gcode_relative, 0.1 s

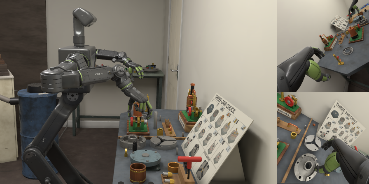R 356 -392 150, -1 2 -100, 97 -26 -1, 70, tips 15 4 125, 23 90 126, 7 90 125, -10 40 66, -21 39 59. L 362 331 202, 27 -31 -91, -61 67 -41, 67, tips 15 -6 124, 24 -88 125, 6 -88 125, -10 -40 66, -21 -39 60. Base. Camera 305 -1729 546, 3 98 -21, 100 -3 3

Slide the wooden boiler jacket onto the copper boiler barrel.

T1 G91 G1 X-2.0 Y-22.8 Z-3.1 A-0.2 B-0.3 C1.0 S70.7
T2 G91 G1 X0.0 Y0.0 Z0.0 A0.0 B0.0 C0.0 S67.5
